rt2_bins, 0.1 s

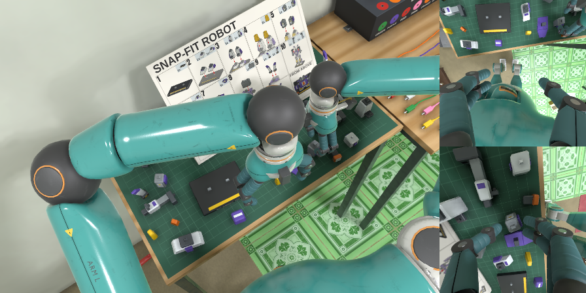R 442 -229 56, -4 0 -100, -100 -5 4, 35, tips 0 -27 145, 12 26 147, -12 24 146. L 294 -46 271, 1 0 -100, 0 -100 0, 82, tips 0 54 146, 12 -45 147, -12 -45 147. Base. Camera 64 62 898, 48 -6 -88, -34 -93 -12

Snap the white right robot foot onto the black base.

0 136 117 132 128 127 104 182 128 128 128 128 128 128 128 129 128 124 128 129 128 128 128 122 128 126 128 128 128 128 128 128 128 128 128 128
